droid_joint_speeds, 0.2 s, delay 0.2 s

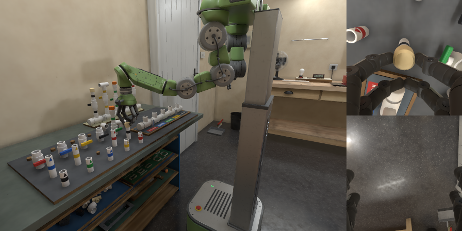R joints 62 -24 89 53 108 161 55, 261 -542 164, 0 -1 -100, 99 -16 0, 126, tips 18 -74 147, 18 74 147, -18 74 147, -18 -74 147. L joints 29 -18 76 53 57 -144 -137, 436 395 103, 0 0 -100, 96 26 0, 23, tips 19 19 147, 18 -20 146, -18 -7 142, -18 6 142. Torso joints 713. Base. Camera -234 993 417, 52 -79 -31, -84 -54 -2

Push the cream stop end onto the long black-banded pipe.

[0.00, 0.00, 0.00, 0.00, 0.00, 0.00, 0.00, 0.00, 0.000, 0.000, 0.000, 0.000, 0.000, 0.000, 0.000, 0.000, 0.000, 0.000, 0.000, 0.000, 0.00, 0.00, 0.00, 0.00, 0.00, 0.00, 0.00, 0.78, 0.000, 0.030, 0.006, 0.000, -0.032, 0.007, 0.000, -0.018, 0.002, 0.000, 0.018, 0.002, 0.000, 0.000, 0.000, 0.00]
